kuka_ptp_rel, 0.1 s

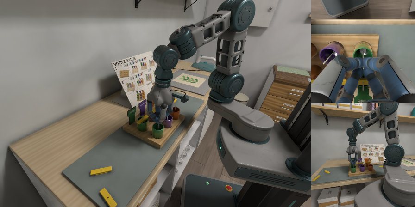R joints 43 -79 4 120 2 55 9, 444 68 131, 3 -1 -100, 90 43 2, 0, tips 0 -9 157, 9 0 158, 0 8 158, -7 0 159. Torso joints 573. Camera 357 580 520, 17 -84 -52, -97 -23 5

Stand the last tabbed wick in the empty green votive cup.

PTP_REL {A1 -0.05, A2 -0.04, A3 0.59, A4 0.51, A5 -0.05, A6 -1.10, A7 0.15}
SET_thumb({thumb_x 0.0, thumb_y -1.2, thumb_z 0.6})
SET_index({index_x -0.2, index_y 1.0, index_z -0.9})
SET_middle({middle_x 1.0, middle_y 1.4, middle_z -0.2})
SET_ring({ring_x 1.1, ring_y 1.0, ring_z -1.0})
